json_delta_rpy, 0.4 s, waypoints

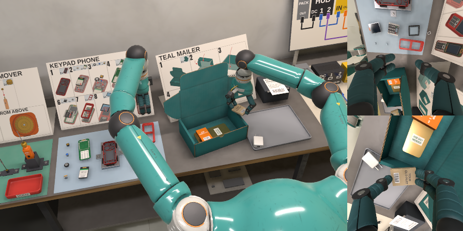R 611 -92 122, 1 2 -100, 80 60 2, 48, tips 0 -36 145, 12 29 147, -12 29 146. L 648 285 188, -1 1 -100, 100 -2 -1, 42, tips 0 30 145, 12 -29 146, -12 -29 146. Base. Camera -371 311 1096, 72 -9 -69, -19 -98 -6

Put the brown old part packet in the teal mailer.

{"right": {"position": {"x": -22.1, "y": 132.6, "z": -12.4}, "rotation": {"roll": 0.4, "pitch": 0.2, "yaw": -22.7}, "grip": 0.26, "thumb": {"thumb_x": 0.0, "thumb_y": 11.3, "thumb_z": -1.9}, "index": {"index_x": 0.0, "index_y": -8.8, "index_z": -2.0}, "middle": {"middle_x": 0.0, "middle_y": -9.1, "middle_z": -2.0}}, "left": {"position": {"x": 0.0, "y": -0.1, "z": 0.0}, "thumb": {"thumb_x": 0.0, "thumb_y": 0.2, "thumb_z": 0.0}, "index": {"index_x": 0.0, "index_y": -0.1, "index_z": -0.1}, "middle": {"middle_x": 0.0, "middle_y": -0.1, "middle_z": -0.1}}}
